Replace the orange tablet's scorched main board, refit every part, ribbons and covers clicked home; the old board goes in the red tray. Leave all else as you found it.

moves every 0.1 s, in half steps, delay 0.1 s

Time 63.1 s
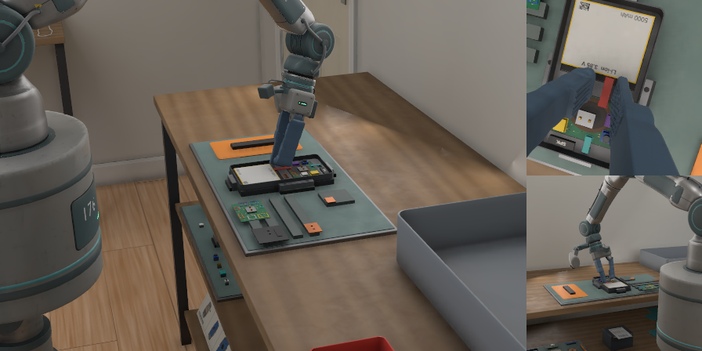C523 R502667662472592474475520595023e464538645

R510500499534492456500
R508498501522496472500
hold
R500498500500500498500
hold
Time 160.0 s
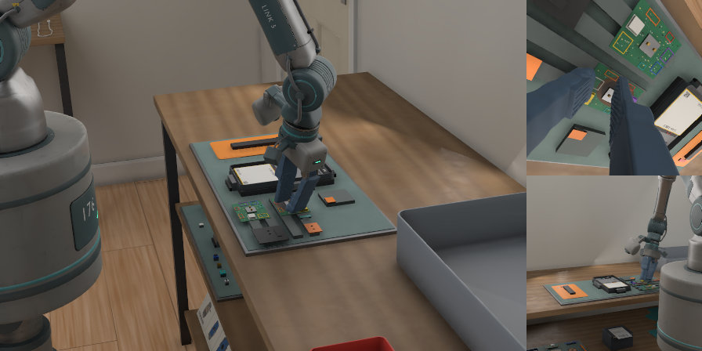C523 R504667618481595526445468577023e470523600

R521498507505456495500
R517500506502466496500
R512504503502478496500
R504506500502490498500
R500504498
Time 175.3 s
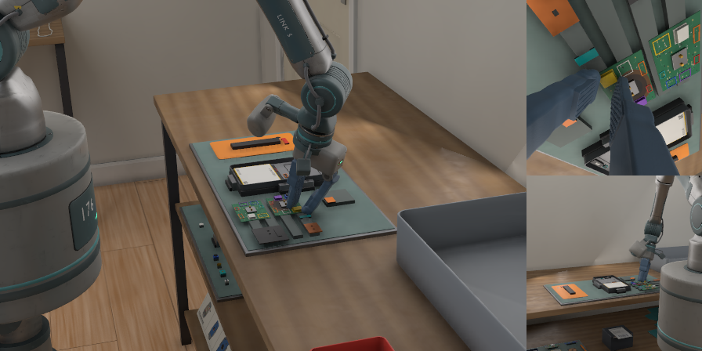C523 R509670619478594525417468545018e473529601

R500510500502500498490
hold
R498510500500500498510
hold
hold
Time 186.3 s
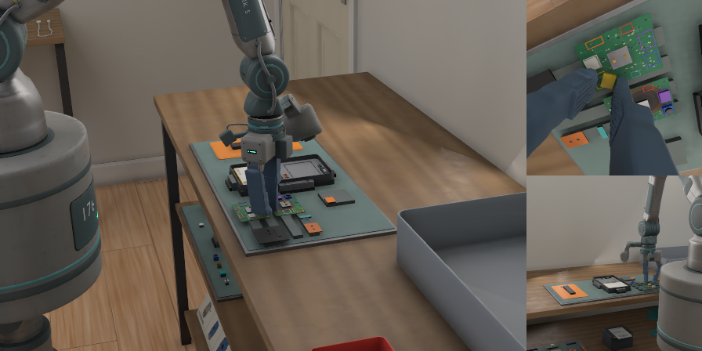C523 R497670615499600498541502591021e463516610

R497498496500488500500
R496498498500476500500
R498498500500470500500
R496498500500470500500
R496496498500470500500
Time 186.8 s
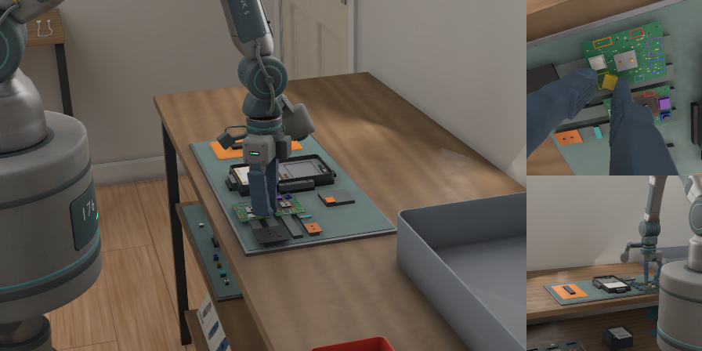C523 R497670614500600498526502596021e463516610

R496496498502470500500
R496498498502472500500
R496498498500472500500
R496498498500470500500
R496498498500470500500
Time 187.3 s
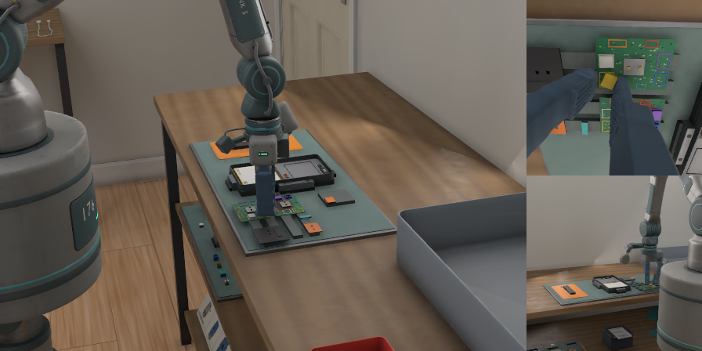C523 R496670614500600498501502600021e463516610

R496498498500470500500
R496498498500472500500
R498498498500484500500
hold
R498496500
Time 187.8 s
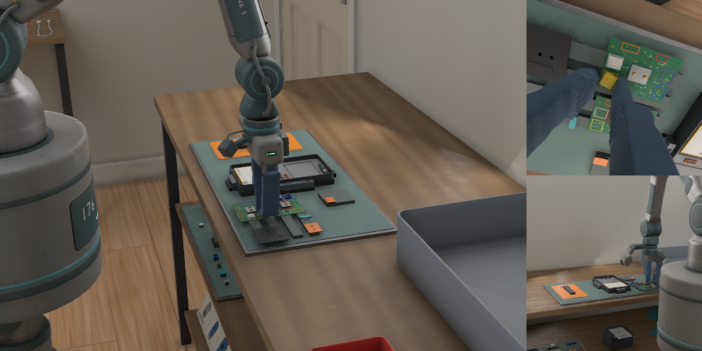C523 R496670613500600498474502597021e463516609

hold
hold
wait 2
R496498498
hold
R496498498
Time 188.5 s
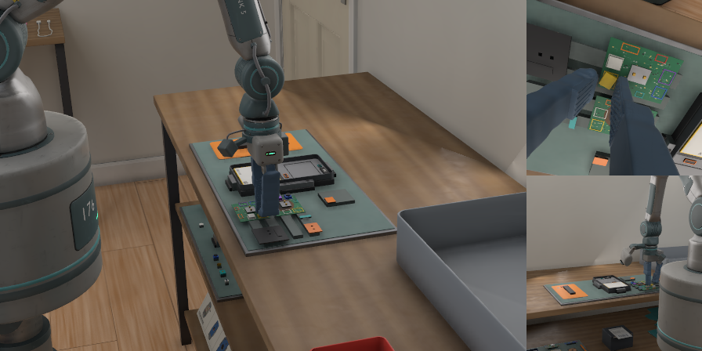C523 R495670613500600498474502597021e463516609

hold
hold
R498496500
R498494500500498500500
R498488500500492500500
R498486500500484500500
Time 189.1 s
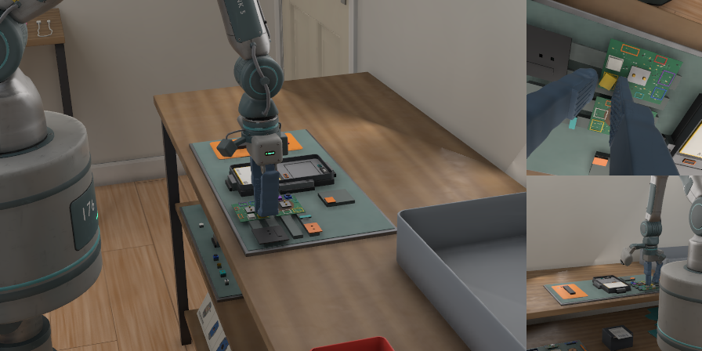C523 R495669613500600498474502596021e463515609

R498488498502464500500
R499494496502444500500
R499498494502430500500
R499498494502420502500
R499498494502414502500
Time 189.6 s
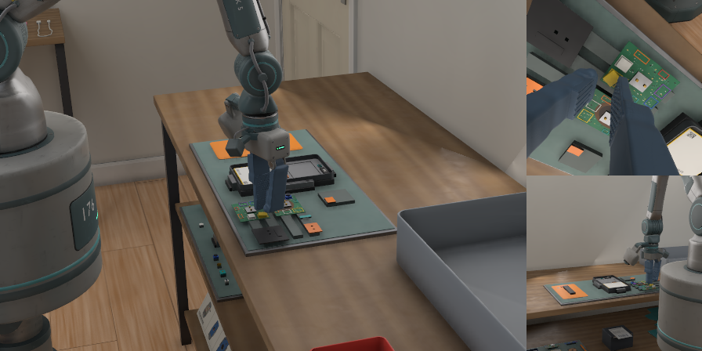C523 R495668613501600500438501578021e462514608

R499498494502412502500
R499498494500412504500
R499498494500414504500
R499498496500414502500
R499498494500414502500
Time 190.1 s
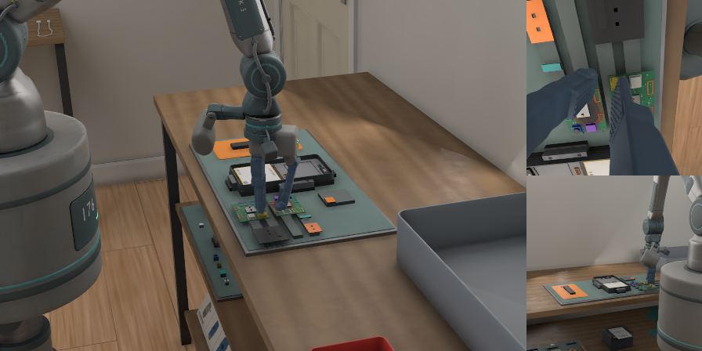C523 R496668611497600500400497508021e462515607

R499496494498414502500
R499498494498414502500
R499498494498414504500
R499498494498414504500
R499496494498414502500
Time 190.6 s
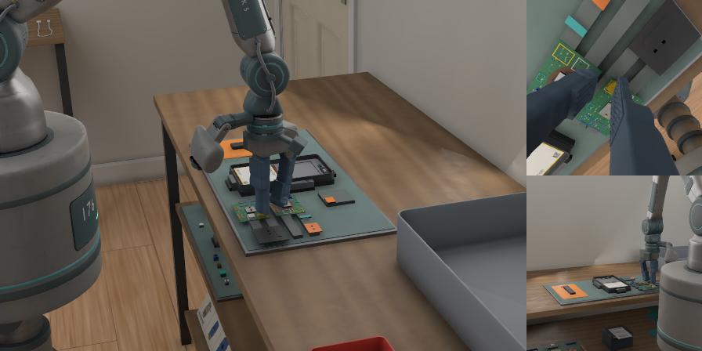C523 R496668610496600496427495432021e463515607

R499496494498414500500
R499498496496418500500
R499498496496422500500
R499498496498434500500
R497498496498450500500
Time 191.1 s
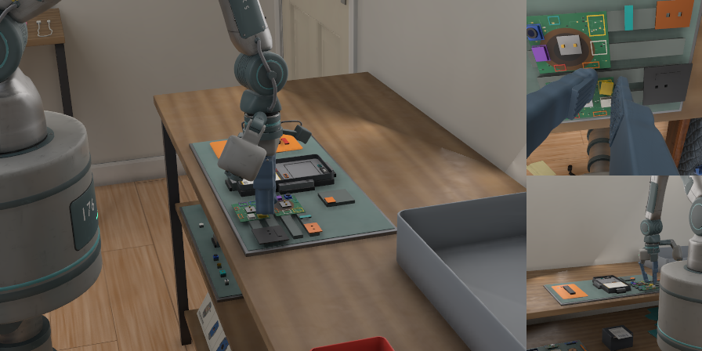C523 R496668609499600492490492401021e462514609

R498500498498468500500
R498502498500482500500
R498502498500492500500
hold
hold
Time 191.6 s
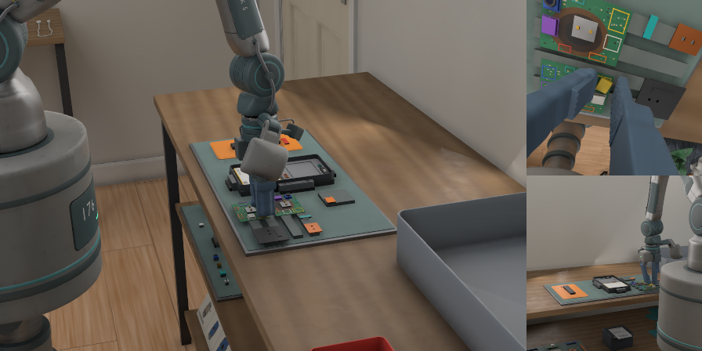C523 R496668608502600491526491404021e462514609

R498500500
R498504500
R498506500
hold
R498500500500500498500
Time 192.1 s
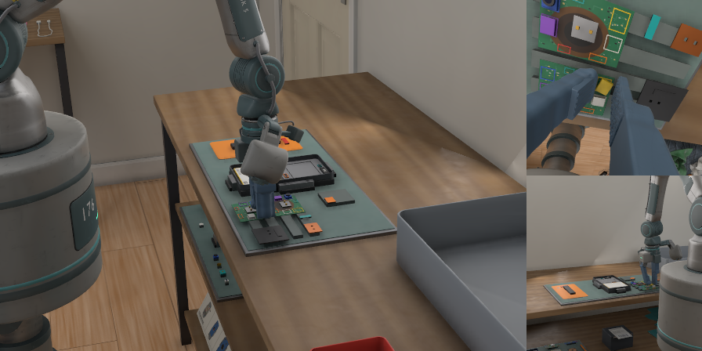C523 R496669608502600491526491404021e463515609

R500498502
R500498504
hold
R500498502
hold
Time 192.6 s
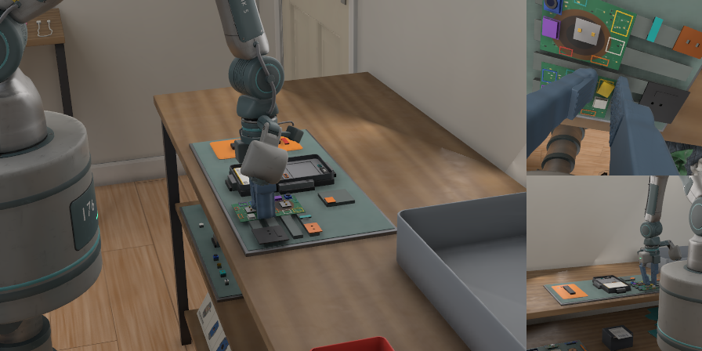C523 R496670609503600491526491404021e463516609

hold
hold
hold
R498494498
R498492498
R498490498500504500500
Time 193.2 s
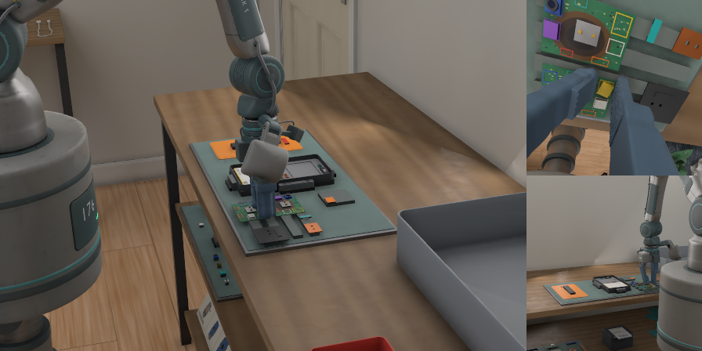C523 R496669609503600491526491404021e463515609

R498492500502514500500
R498494502502526500500
R496496503504540500500
R496496503504550500500
R496498503504556500500
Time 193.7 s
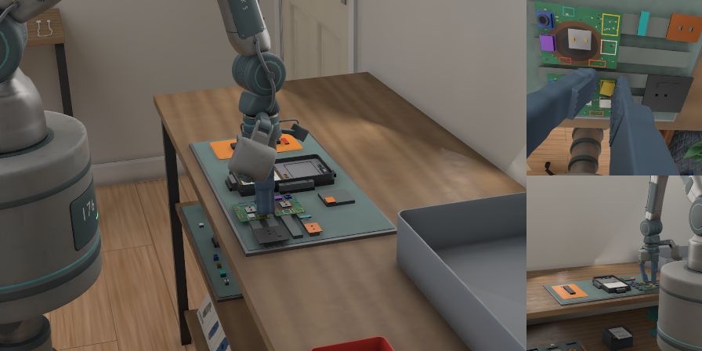C523 R496668610501600493502493400021e462515609

R495498505506558499500
R495498505506558499500
R496498503504556499500
R496498503504552499500
R496498503504546499500
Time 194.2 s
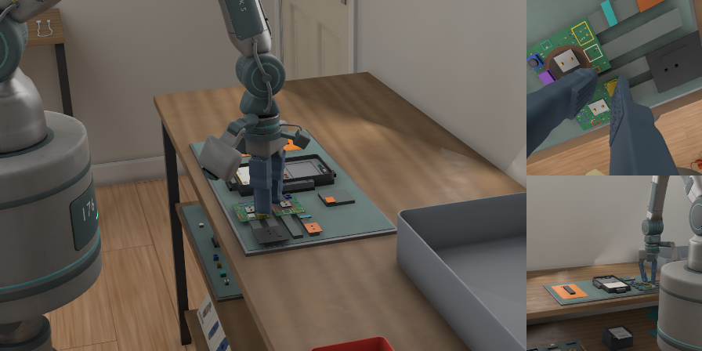C523 R495668611499600498450497414021e462514608

R496498501502536498500
R498500500502526498500
R498500500502514498500
R498502500
R498502500
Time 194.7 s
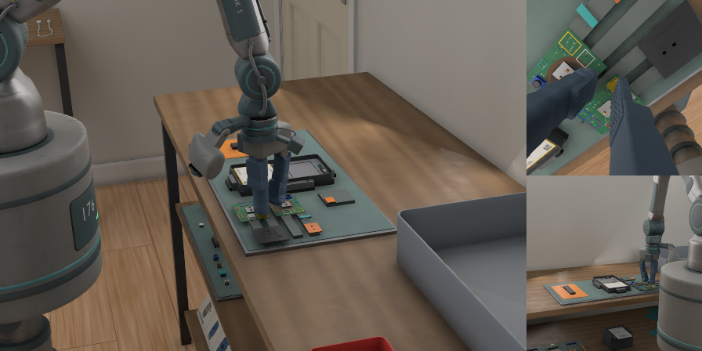C523 R495668611500600500429500429021e462514607

R498502500
R498500500500494500500
R498500500500488500500
R498500500500484500500
R498500500500482500500
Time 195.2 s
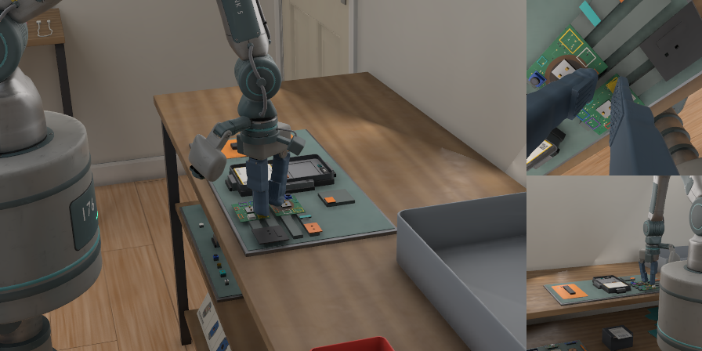C523 R495669612500600500433500425021e463515607

R498500500500482500500
R498500500500482500500
R498500500500482498500
R498498500500482498500
R498498500500488500500
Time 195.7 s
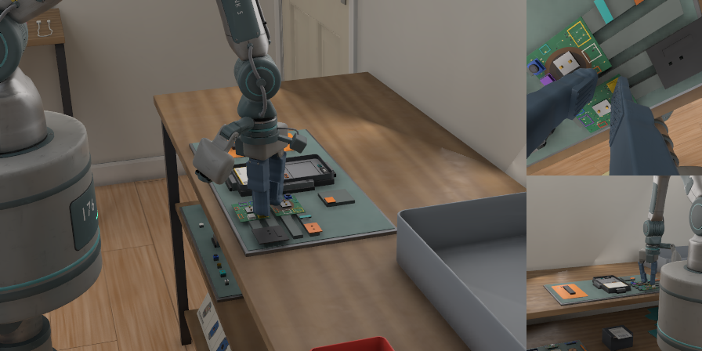C523 R495669612501600500447500415021e463515607

hold
hold
R498496498
R498492498
R498484500
R500478502498496502491
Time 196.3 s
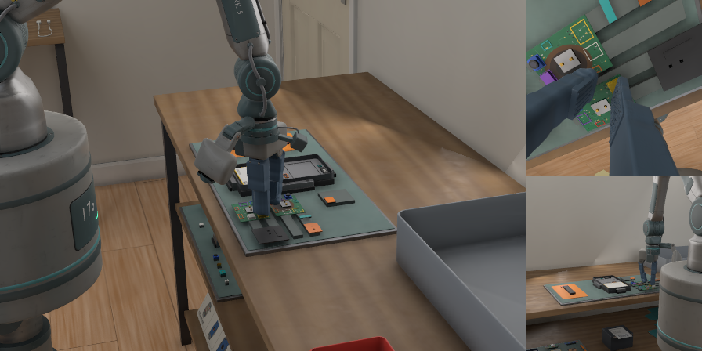C523 R495669612500600500450500414021e462515607

R507480511489484505500
R517486522481470508500
R524492531475460509500
R526496533471454506500
R526498533469452504500
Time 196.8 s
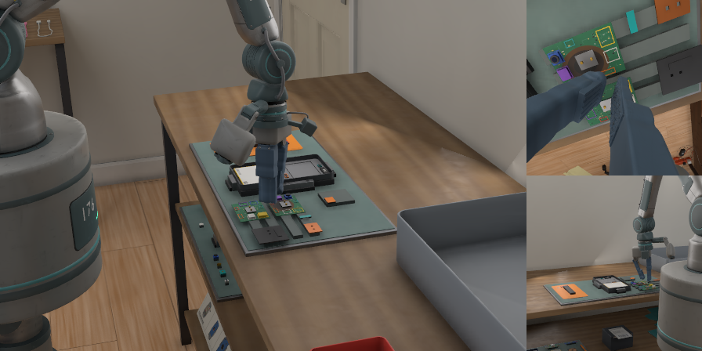C523 R498665616496599487468486406012e461515615

R526498533469452502500
R526498531470454500500
R525498529472456499500
R521502525478462497500
R514508518484472496500
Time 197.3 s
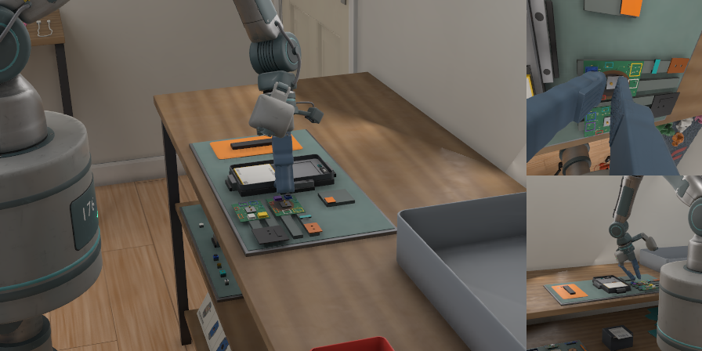C523 R506665625506591459511459410012e461522632

R507512509491484495500
R500512502
R498506500
hold
R498498498
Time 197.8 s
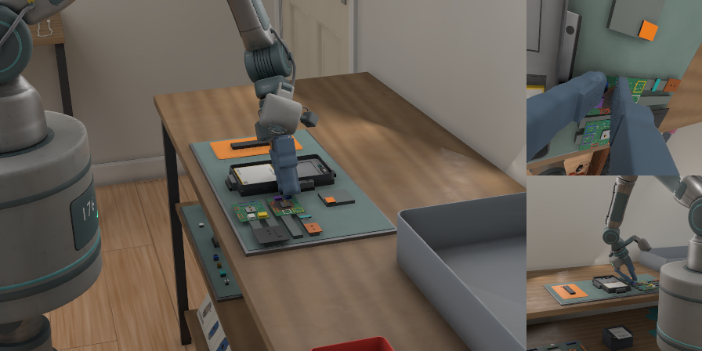C523 R508668628514587453522451416012e461527638

hold
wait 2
R498504498
R498510498
R498510498
R498506498
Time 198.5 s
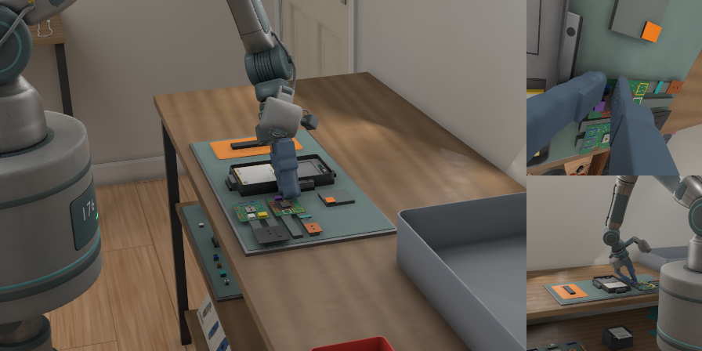C523 R509670628514587453522451415011e462528638

R498506498
R498506498
hold
hold
R498500498
R498494500
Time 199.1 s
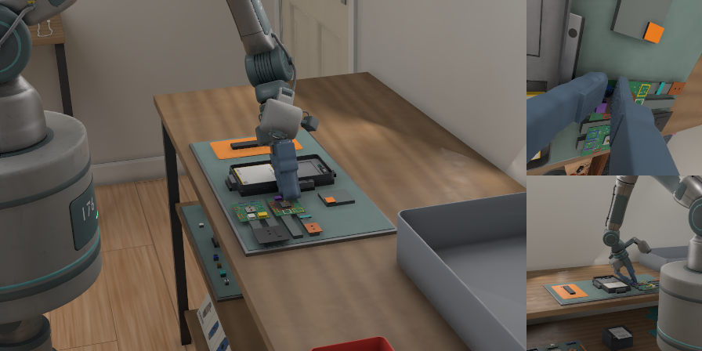C523 R509670628514587453522451415010e462528638

R498494500500500500500
R498496500
R496498500
R498500500
R498502500
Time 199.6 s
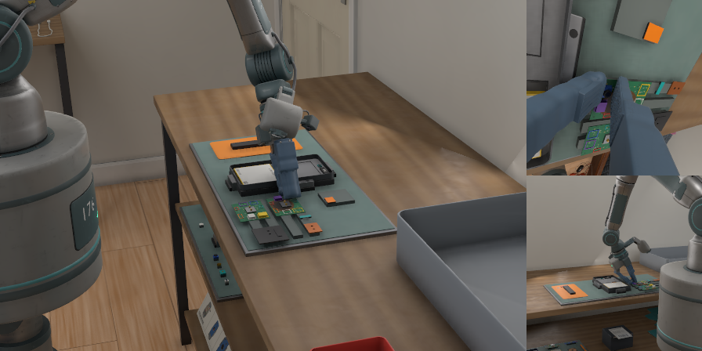C523 R508670628514587453522451415012e462528638

R498502498
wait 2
R499500496498500500500
R499500496496500500500
hold
R499500494
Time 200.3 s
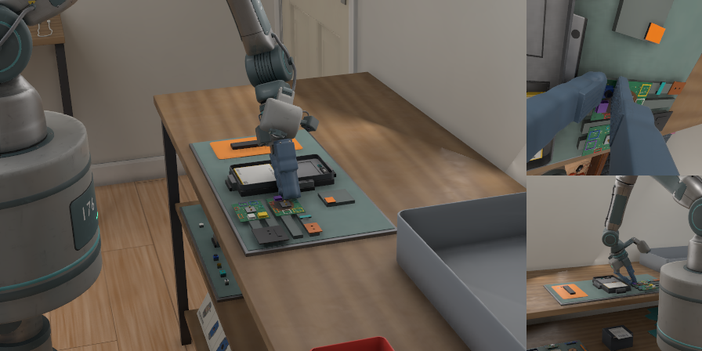C523 R508670628514587452522450416011e462529639

hold
R499502494
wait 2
R499500496
R498498498500500500500
hold
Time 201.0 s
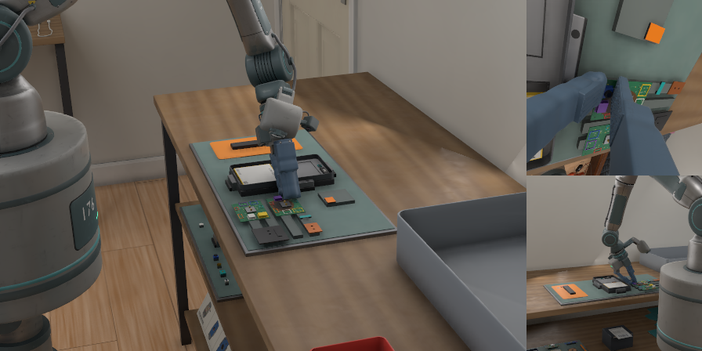C523 R508670628514587452522450416011e462529639

hold
hold
R499498496
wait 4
R500498496
hold
hold
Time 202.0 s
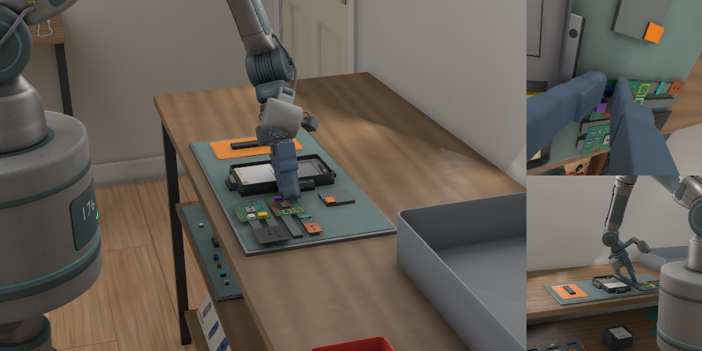C523 R509670628513587452522450416011e462529638

hold
R498500498
R498502498
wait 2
R499500496502500500500
R498500498506500501500
hold
R498500498
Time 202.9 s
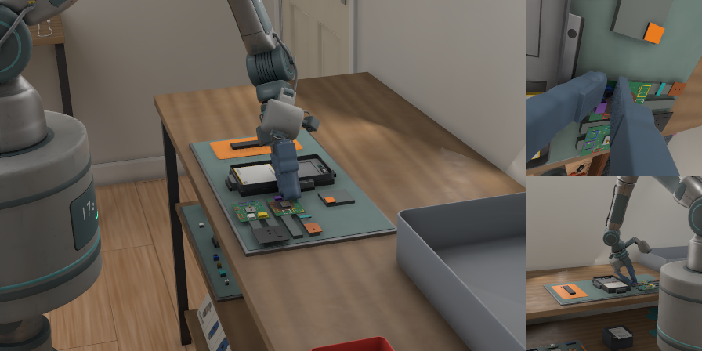C523 R509670628513588455523453415011e462528638

hold
R498500498500500500503
R498500498500500500503
R498500498500500500503
R498502500500500500497
hold
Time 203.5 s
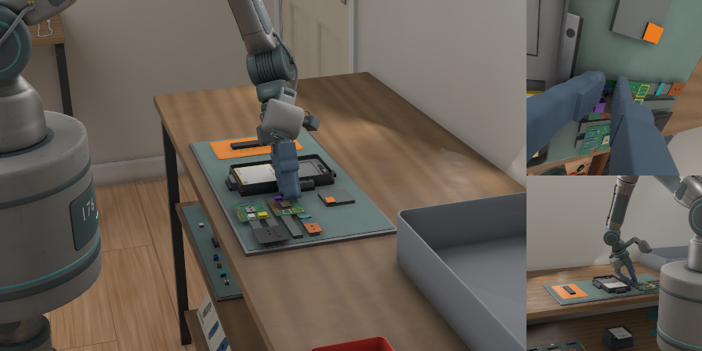C523 R509670628513588455523453415009e462528637

hold
hold
hold
hold
R496498498508502501500
R496496498514502504500
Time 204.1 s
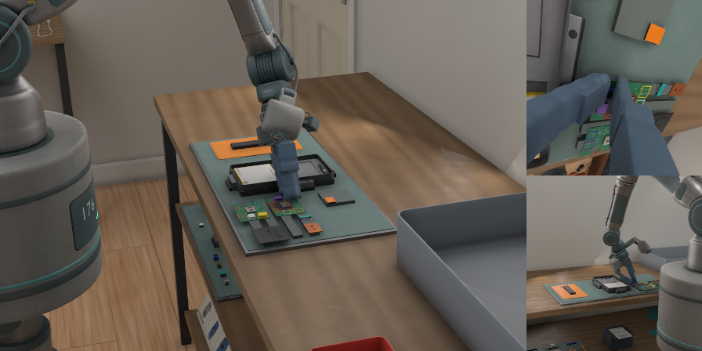C523 R509670628513588454523453415008e462528638

R499496496512500503500
R498496498506500501506
hold
hold
R498498498502500500500
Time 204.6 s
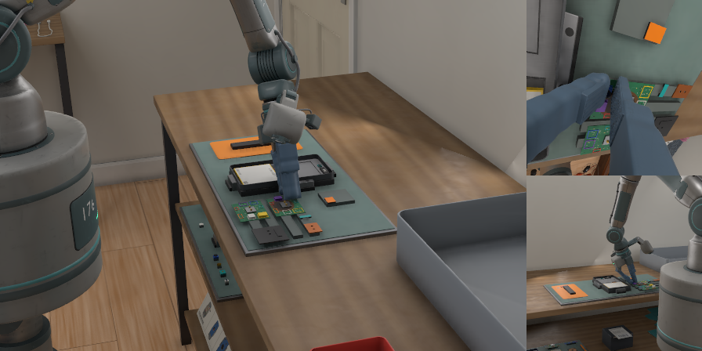C523 R509670628511591461523459412010e463526634

hold
hold
R499496496
hold
R499498496
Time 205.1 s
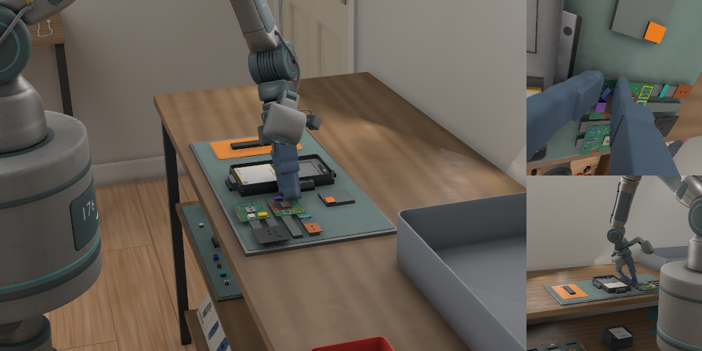C523 R509670627511592462523460411014e463526634

hold
R499498496
hold
hold
hold
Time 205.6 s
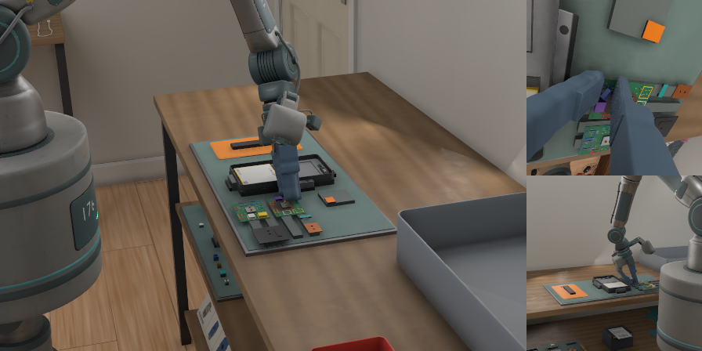C523 R509670627511592462523460411014e463526633

hold
hold
R498496498
R498494498
R498494498
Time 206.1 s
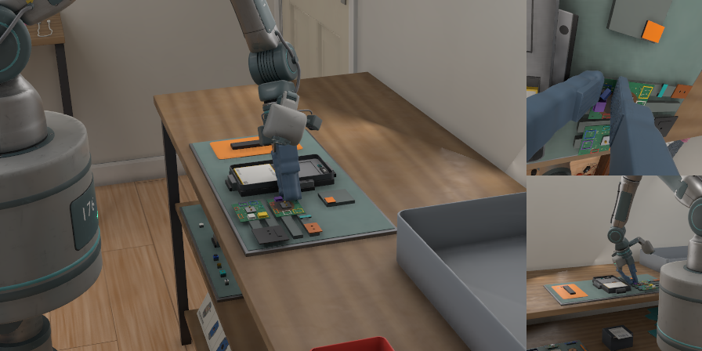C523 R509670627511592462523460411014e463526633

R498494498
R499494496
R499494496
R498492498
R498492500
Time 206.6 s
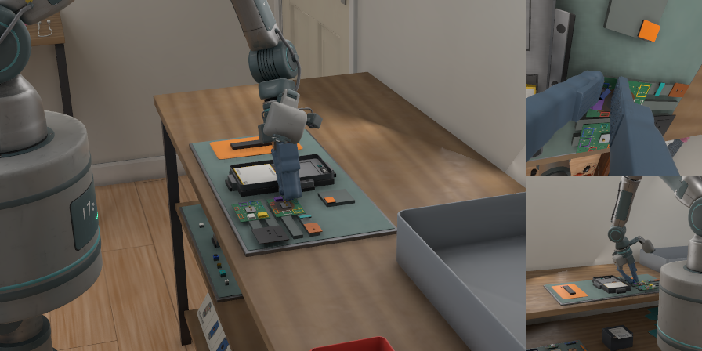C523 R509669626511592462523460411014e463525633

R498490500
R498488500
R496486500500502500500
R496484500500510500500
R498484502502522500500
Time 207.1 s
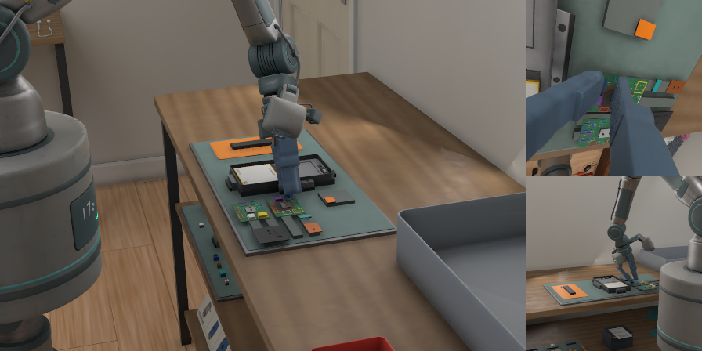C523 R509666627510592461522460411014e461523633

R498490504504538500500
R496494503506554501500
R496498503508564499500
R496498503508568499500
R494498503508570499500
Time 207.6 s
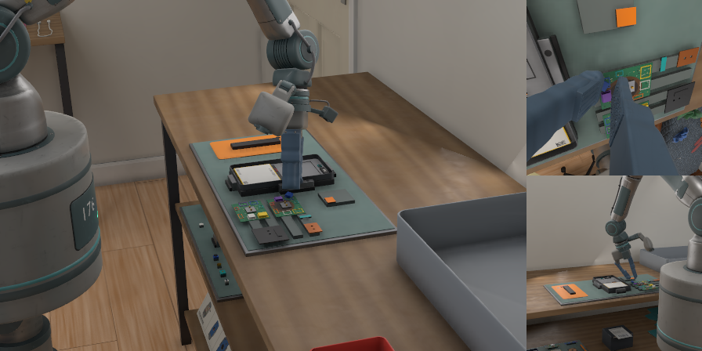C523 R508665628493594465479465409014e463525630

R493498505508570497500
R496498503509570495500
R496496503507568495500
R496496503507568495500
R495498505505570495500
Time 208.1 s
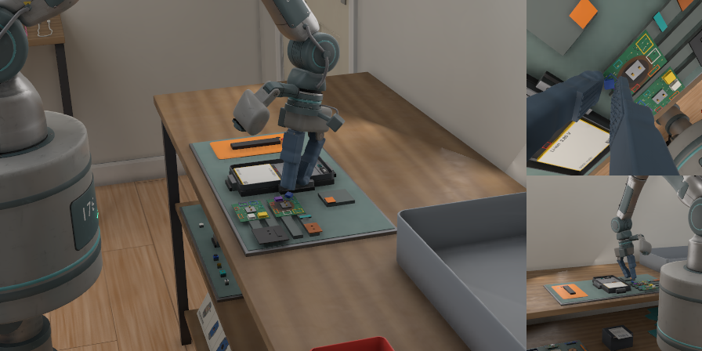C523 R507665630479596481425472439014e467526624

R495498505505570495500
R493498505505568493500
R496496503503566492500
R494498503501562492500
R496498503501552494500
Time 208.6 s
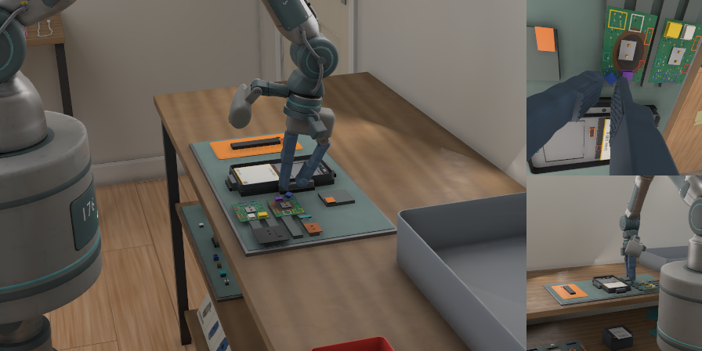C523 R506665631479598498402479497014e467524619

R496498501500542496500
R498498500500528496500
R496500500500514498500
R498500500500506500500
hold
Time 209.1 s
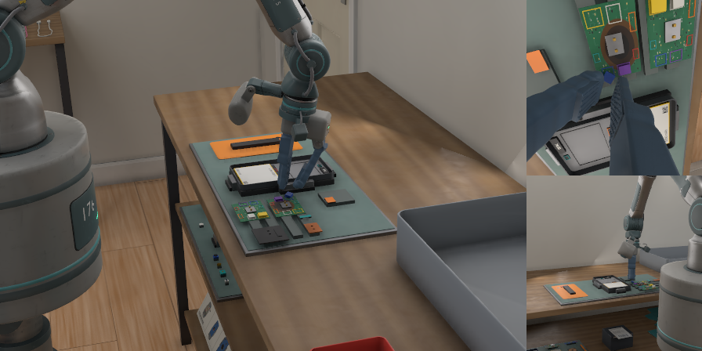C523 R506665632483599504405483525014e466522617

hold
hold
R496496498496500501500
R497496496489500505500
R497496496478502511500
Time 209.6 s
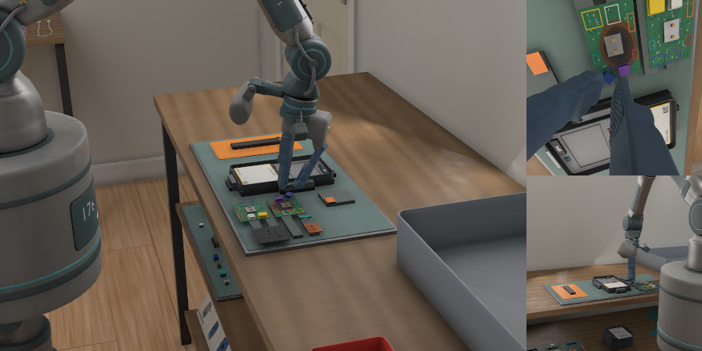C523 R506665632482598503405482526014e466522617

R495496491468502518500
R495494489457502523500
R494492485452500528500
R494492485452500530500
R494492487454500531500
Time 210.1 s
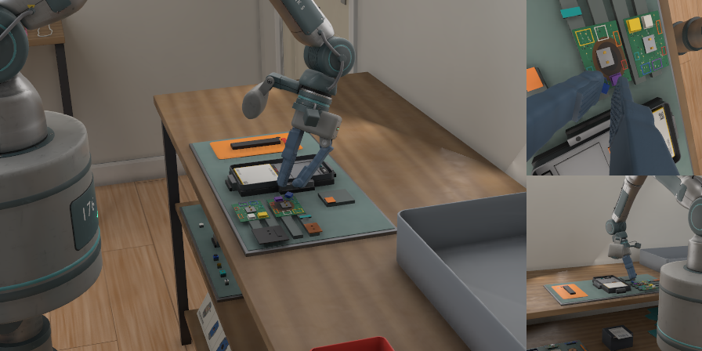C523 R505664630465590473409475534014e470533627

R493494489463498526500
R493496491471498521500
R495500491482498514500
R497504496491498509500
hold
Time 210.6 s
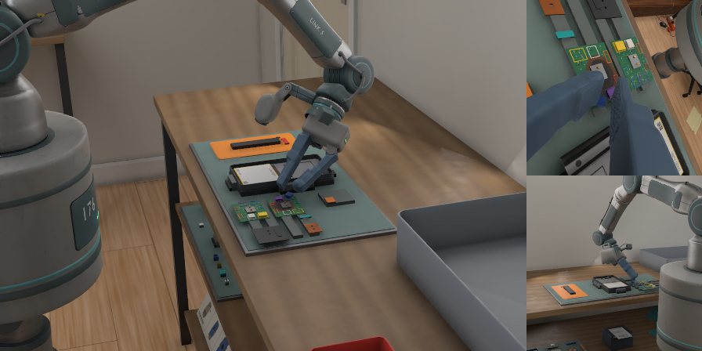C523 R504664627448567447415468543014e475553635

hold
hold
R496506498500502500500
R496514498500504500500
R496514498
R498506500
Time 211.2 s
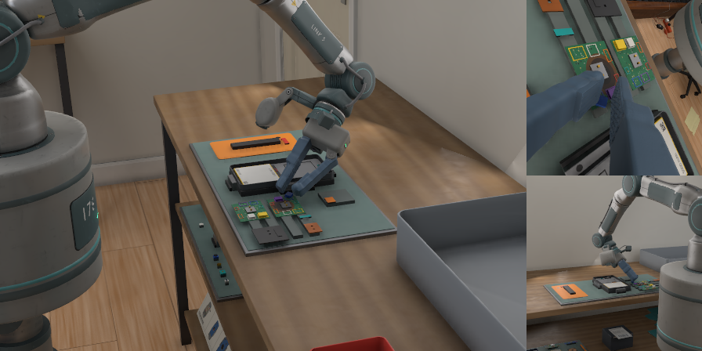C523 R504666627446565447416467544014e476557635

hold
hold
R496498498
hold
R498498498
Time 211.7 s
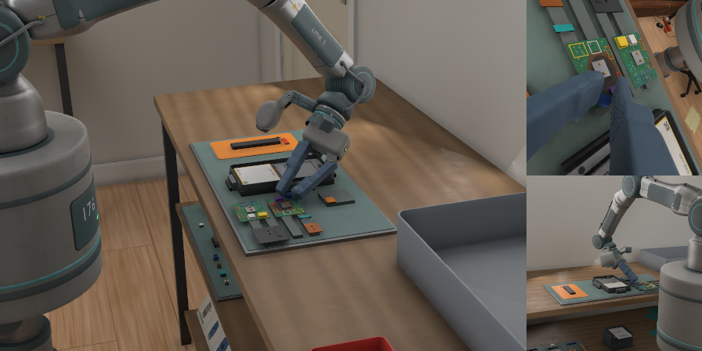C523 R504667627446566447417467544014e477557635

hold
R500498496
hold
hold
R496498498500500500496
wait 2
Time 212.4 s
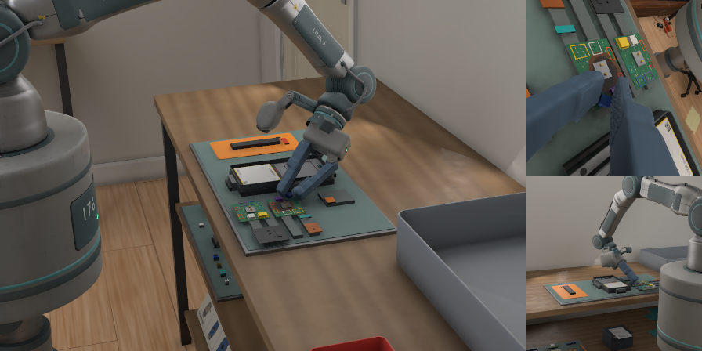C523 R504667627446566447417468544014e477558635

hold
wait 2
R498496500
R498494500
R498490498
R498488498500502500500
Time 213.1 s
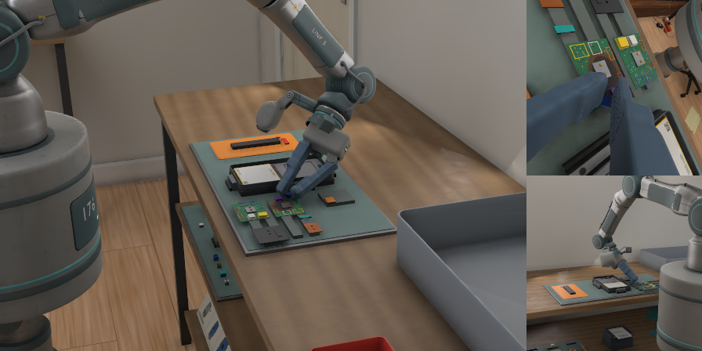C523 R504667627446565447417467545011e477557635

R496484498502506498500
R496484498504512497500
R492488497507528495500
R490494497509544491500
R488498497514556488500
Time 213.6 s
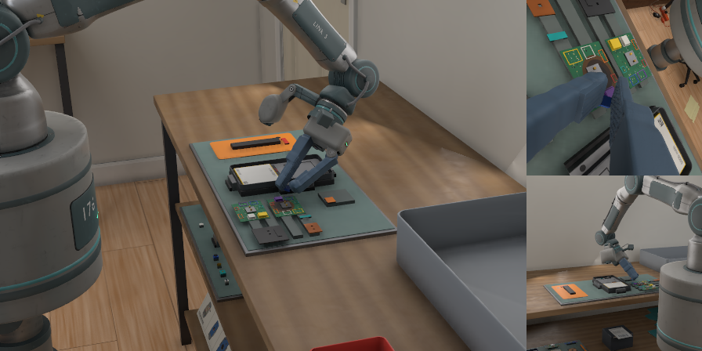C523 R503664627442568455421468553011e477554632

R486498498514562484500
R484500498512566481500
R484500498510566481500
R486498498508566481500
R486498498507566479500
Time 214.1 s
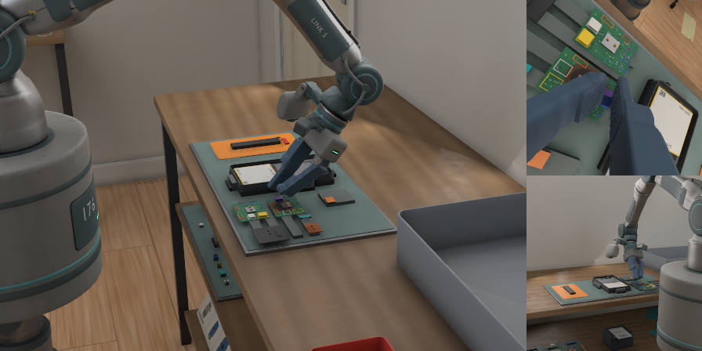C523 R500665627439579494453470583011e477541615

R486500498503566478500
R486500498501566478500
R486500498499566478500
R486498498497566477500
R486498500495564479500
